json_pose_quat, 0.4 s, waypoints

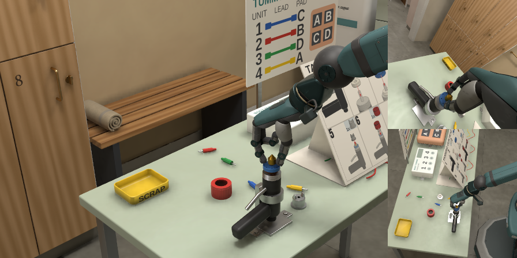R 473 164 160, 0 0 -100, 94 34 0, 7, tips 11 32 125, 19 64 126, 6 44 70. Camera -244 815 704, 75 -49 -44, -57 -82 -5
{"arm": {"position": [0.473, 0.164, 0.160], "rotation": [0.001, -0.576, -0.817, 0.000], "gripper": 0.007, "thumb": [0.011, 0.032, 0.125], "index": [0.019, 0.064, 0.126], "middle": [0.006, 0.044, 0.070]}}

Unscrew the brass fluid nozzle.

{"arm": {"gripper": 0.000, "thumb": [0.015, 0.046, 0.122], "index": [0.017, 0.048, 0.123]}}
